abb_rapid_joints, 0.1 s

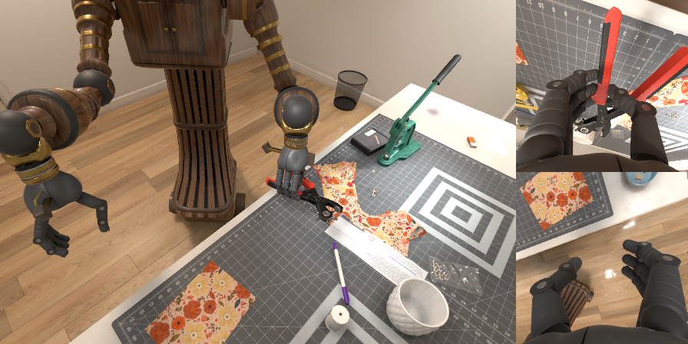R joints 54 -10 59 5 -97 69, 760 -88 207, 26 22 -94, 51 -86 -6, 62, tips 0 -41 145, 23 39 146, 0 39 146, -23 39 146. L joints 17 26 106 23 -108 -29, 556 381 128, 24 6 -97, -81 57 -16, 10, tips 0 15 145, 23 -12 146, 0 -13 147, -23 -14 146. Torso joints 748. Camera 1069 260 740, -69 3 -73, -1 100 4
T_ROB_R: MoveAbsJ [54.3,-9.9,58.8,5.1,-96.7,68.5], vmax, fine, tool0;
T_ROB_R: g_MoveTo 61.6;
T_ROB_R: Set_thumb [0.0,-40.6,144.6];
T_ROB_R: Set_index [23.0,38.7,146.3];
T_ROB_R: Set_middle [0.0,38.7,146.3];
T_ROB_R: Set_ring [-23.0,38.7,146.3];
T_ROB_L: MoveAbsJ [17.1,25.9,105.8,23.5,-107.9,-28.8], vmax, fine, tool0;
T_ROB_L: g_MoveTo 9.7;
T_ROB_L: Set_thumb [0.0,14.6,144.5];
T_ROB_L: Set_index [23.0,-12.0,146.1];
T_ROB_L: Set_middle [0.0,-12.8,146.5];
T_ROB_L: Set_ring [-23.0,-14.0,145.9];
Set_torso [747.7];

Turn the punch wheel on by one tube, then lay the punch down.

T_ROB_R: MoveAbsJ [54.3,-9.9,58.9,5.1,-96.7,68.5], vmax, fine, tool0;
T_ROB_R: g_MoveTo 61.4;
T_ROB_R: Set_thumb [0.0,-40.7,144.4];
T_ROB_R: Set_index [23.0,38.6,146.1];
T_ROB_R: Set_middle [0.0,38.6,146.1];
T_ROB_R: Set_ring [-23.0,38.6,146.1];
T_ROB_L: MoveAbsJ [14.7,34.4,104.0,32.6,-106.1,-14.4], vmax, fine, tool0;
T_ROB_L: g_MoveTo 0.0;
T_ROB_L: Set_thumb [0.0,-10.5,131.5];
T_ROB_L: Set_index [23.0,-0.1,141.3];
T_ROB_L: Set_middle [0.0,1.8,140.6];
T_ROB_L: Set_ring [-23.0,3.8,137.9];
